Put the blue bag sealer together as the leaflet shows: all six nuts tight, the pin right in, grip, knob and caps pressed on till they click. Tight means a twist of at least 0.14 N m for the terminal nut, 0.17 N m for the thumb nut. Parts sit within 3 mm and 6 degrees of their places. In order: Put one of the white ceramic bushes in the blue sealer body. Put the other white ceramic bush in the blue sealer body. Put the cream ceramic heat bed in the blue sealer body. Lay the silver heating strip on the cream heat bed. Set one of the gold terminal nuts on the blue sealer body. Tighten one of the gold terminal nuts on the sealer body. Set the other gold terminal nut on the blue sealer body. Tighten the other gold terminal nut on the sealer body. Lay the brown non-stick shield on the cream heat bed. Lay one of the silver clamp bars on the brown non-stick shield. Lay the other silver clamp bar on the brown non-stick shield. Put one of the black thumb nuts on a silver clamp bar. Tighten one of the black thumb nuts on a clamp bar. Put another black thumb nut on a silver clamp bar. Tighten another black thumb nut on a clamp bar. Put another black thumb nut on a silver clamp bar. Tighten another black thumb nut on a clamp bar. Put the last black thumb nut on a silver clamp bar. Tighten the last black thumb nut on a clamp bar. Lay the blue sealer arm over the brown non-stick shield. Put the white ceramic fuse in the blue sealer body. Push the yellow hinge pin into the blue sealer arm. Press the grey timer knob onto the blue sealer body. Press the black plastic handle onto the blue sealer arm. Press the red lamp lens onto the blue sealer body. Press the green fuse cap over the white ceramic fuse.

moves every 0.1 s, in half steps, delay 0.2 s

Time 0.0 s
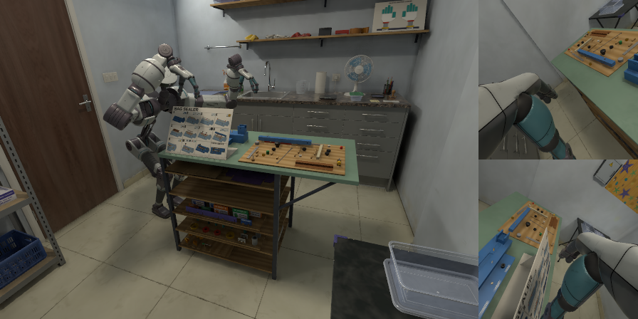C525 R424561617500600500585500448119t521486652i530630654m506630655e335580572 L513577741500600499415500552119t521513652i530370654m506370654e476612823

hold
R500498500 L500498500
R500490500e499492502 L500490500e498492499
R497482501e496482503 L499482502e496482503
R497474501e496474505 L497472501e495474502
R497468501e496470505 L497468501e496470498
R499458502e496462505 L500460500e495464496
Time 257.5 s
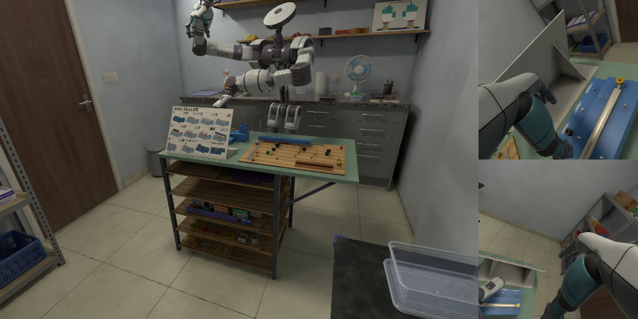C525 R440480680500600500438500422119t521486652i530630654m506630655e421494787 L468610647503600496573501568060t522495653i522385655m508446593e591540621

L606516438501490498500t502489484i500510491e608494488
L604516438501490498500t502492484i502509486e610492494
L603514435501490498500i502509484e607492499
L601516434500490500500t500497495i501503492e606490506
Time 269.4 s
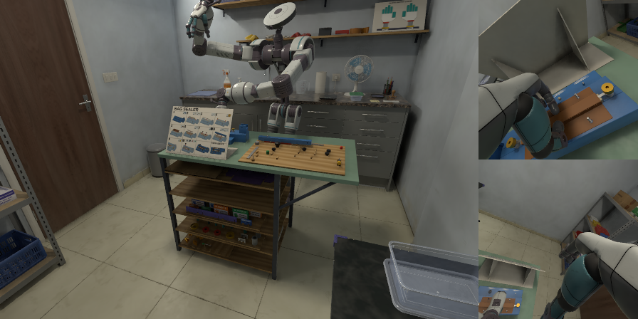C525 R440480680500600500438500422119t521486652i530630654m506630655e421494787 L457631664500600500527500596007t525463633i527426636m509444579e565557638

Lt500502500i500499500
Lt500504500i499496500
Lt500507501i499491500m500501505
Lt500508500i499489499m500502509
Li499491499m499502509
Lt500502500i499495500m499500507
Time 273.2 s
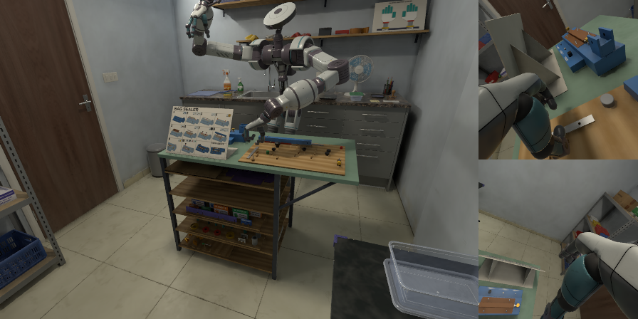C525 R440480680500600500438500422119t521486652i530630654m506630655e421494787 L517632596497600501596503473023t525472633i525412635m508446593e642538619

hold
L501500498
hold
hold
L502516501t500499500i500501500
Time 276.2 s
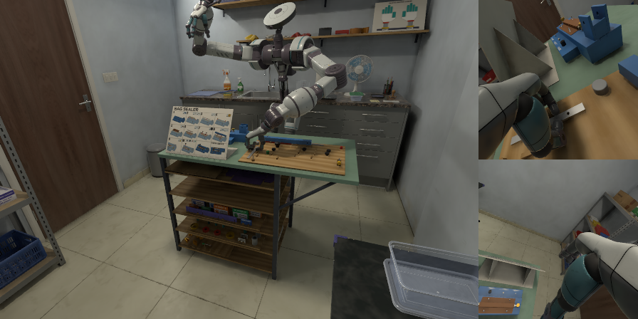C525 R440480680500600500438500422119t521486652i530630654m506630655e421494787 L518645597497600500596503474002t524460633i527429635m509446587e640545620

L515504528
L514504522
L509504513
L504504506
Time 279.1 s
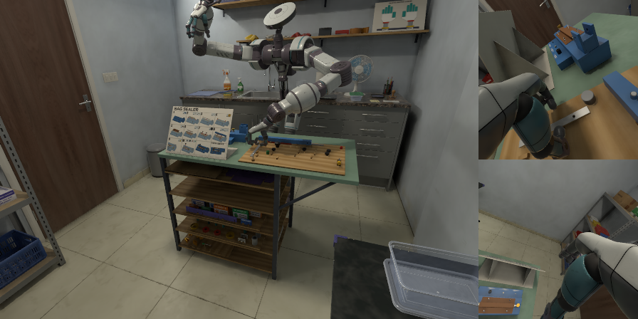C525 R440480680500600500438500422119t521486652i530630654m506630655e421494787 L522638602497600500596503473023t524472633i525412635m509446592e646541621

hold
hold
hold
hold
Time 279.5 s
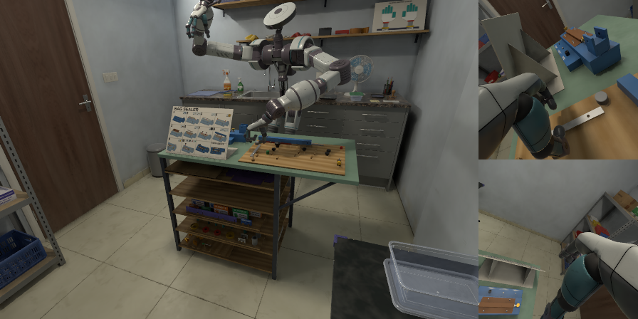C525 R440480680500600500438500422119t521486652i530630654m506630655e421494787 L520633597497600501596503473022t524472633i525412635m509446593e644539620

L500514500t500497500i500502501
L502532501500498500500t500495500i501505501
L502548501500496500500i501505500
L503552499500496500500t500497500i501506500
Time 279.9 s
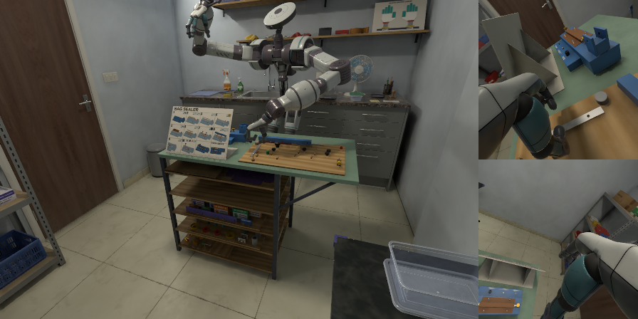C525 R440480680500600500438500422119t521486652i530630654m506630655e421494787 L520634597497600500596503473022t524471633i525412635m509446593e644539620

L502542501i500505500
L502528501500498500500t500498500i500505500e493510501
L500514500t500498500i501505500e496500500
Lt500497500i501505500
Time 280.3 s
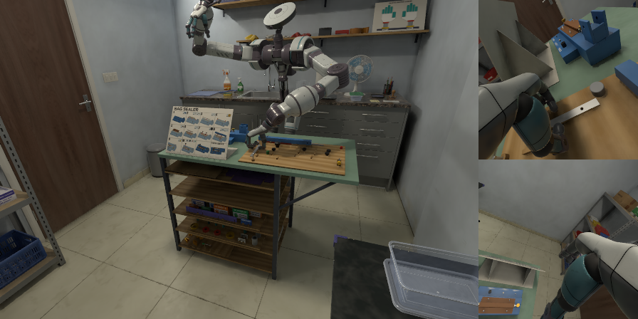C525 R440480680500600500438500422119t521486652i530630654m506630655e421494787 L520644597498600501597502476013t524467634i526420636m509446593e642545621

Lt500496500i501505500
Lt500496500i500505500
Li500505500
Lt500496499i500505500
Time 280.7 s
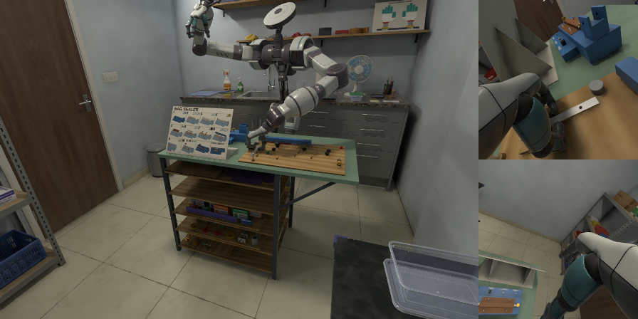C525 R440480680500600500438500422119t521486652i530630654m506630655e421494787 L520645597497600501597503476007t524463634i527425635m509446593e642545621

Lt500496499i501505500
Lt500499499i500501499
Lt500497498i500503498m500500498
Lm500500496
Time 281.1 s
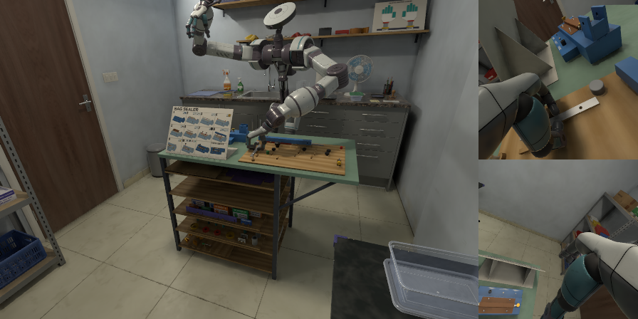C525 R440480680500600500438500422119t521486652i530630654m506630655e421494787 L520645597497600501597503476003t524461633i527429636m509446593e642545621

Lt500496499
Li501504499m500500496
hold
hold
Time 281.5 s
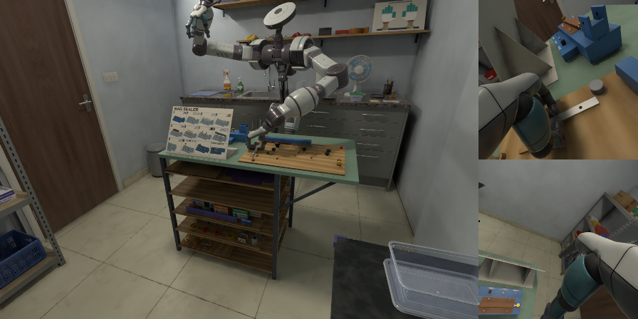C525 R440480680500600500438500422119t521486652i530630654m506630655e421494787 L520645597497600501597503476002t524460633i527429635m509446590e642545621

L502484501
L502460501
L497428501
L496410505500496500500t501495499i501505498m500500498e519450494
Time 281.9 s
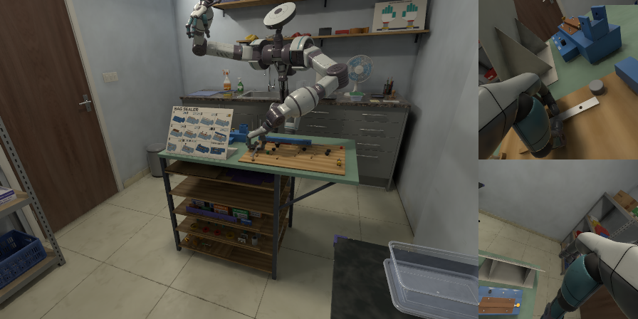C525 R440480680500600500438500422119t521486652i530630654m506630655e421494787 L520645597498600501597502476002t524460633i527429636m509446587e642544621

L489400513500492500500e519442494
L484398519500488500500t501494498i501507497m500499497e518444495
L473406531499480502500t501493497m500499497e512444495
L464418542501474503500t501492496i501508496m500499497e504444493
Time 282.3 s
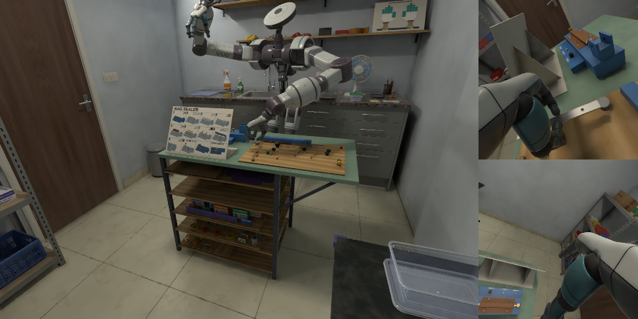C525 R440480680500600500438500422119t521486652i530630654m506630655e421494787 L519627598497600500598503479002t524460634i528430636m509446586e646535619

L456438554501470503500e490454493
L451456558499466502500t501491496i501509495m500500498
L450476560499464502500
L452494561499462502500t502490495m500500497
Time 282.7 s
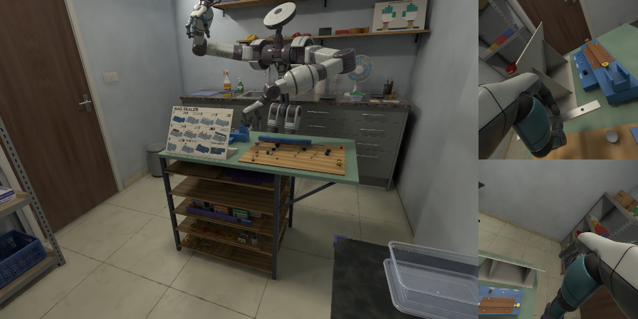C525 R440480680500600500438500422119t521486652i530630654m506630655e421494787 L512609607496600499600504497002t524460634i528430636m509445582e647523618

L449502562498464504500
L450506560498464504500
L450506560498464504500e444538497
L450508560498462504500e435538497
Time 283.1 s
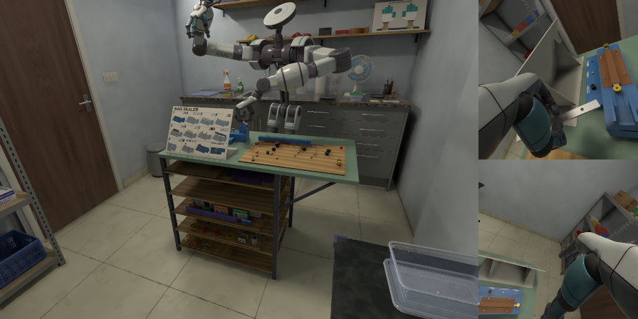C525 R440480680500600500438500422119t521486652i530630654m506630655e421494787 L502607620495600497597505523002t524460634i527430636m509445579e640524617

L450508560498462504500e425538499
L451510563497462501500e417542501
L449508562497464501500e408540506
L450508560496464503500e403538511
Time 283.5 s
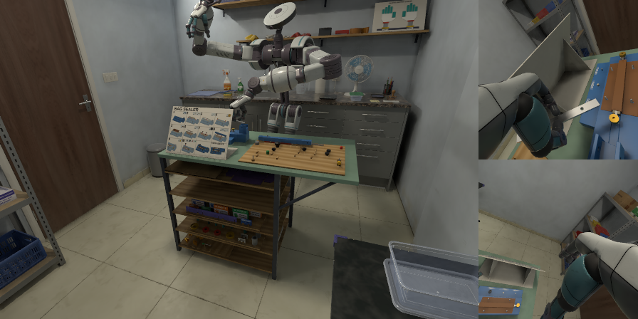C525 R440480680500600500438500422119t521486652i530630654m506630655e421494787 L491608632494600496587508549002t524460634i527430636m509445579e627532616

L452510561497464501500e398538517
L451508563497462501500e393538523
L449508562497462501500e388536528
L451512563497464501500e388536534
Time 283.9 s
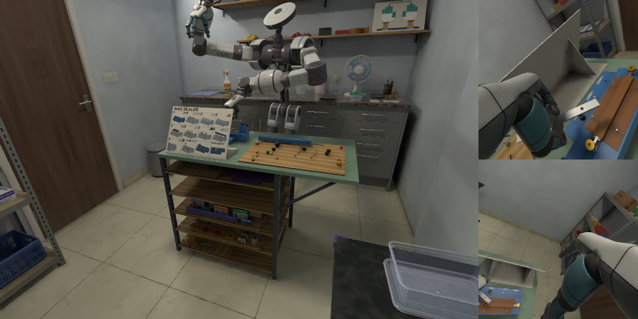C525 R440480680500600500438500422119t521486652i530630654m506630655e421494787 L481609645493600493571510570002t525460634i527430636m509445579e607540618

L451512563498464499500e388536541
L450508560498462499500e389534548
L451516563498462499500e392538556
L454526562497464501500e401544561
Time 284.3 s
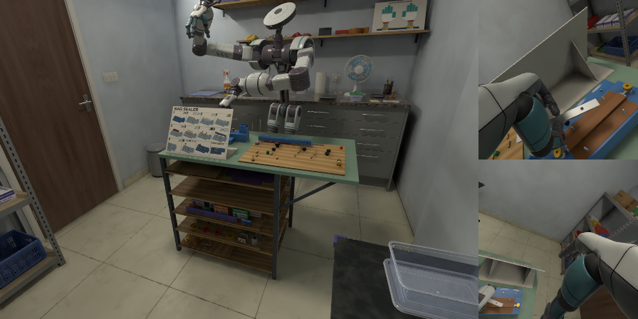C525 R440480680500600500438500422119t521486652i530630654m506630655e421494787 L470611658494599490549511586002t525460634i527430636m509445579e585547625

L463548549498472499500e423548558
L476570535498480499500e449548549
L489566519
L497544505500496500500
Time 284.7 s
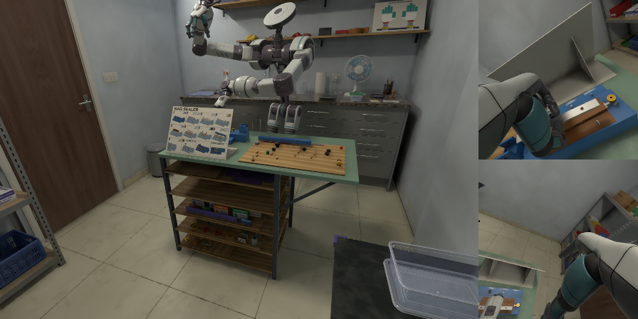C525 R440480680500600500438500422119t521486652i530630654m506630655e421494787 L461616670495599488526512596002t525460634i527430636m509445579e565556637

L503522499
L502508501
hold
hold
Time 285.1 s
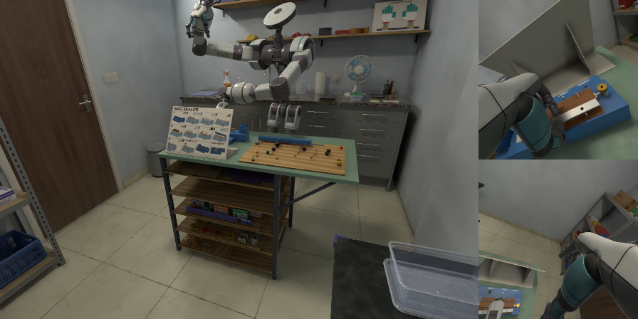C525 R440480680500600500438500422119t521486652i530630654m506630655e421494787 L459626672496599488521513597002t525460634i527430636m509445579e562562642

L500502500
hold
hold
L501500498501502503500
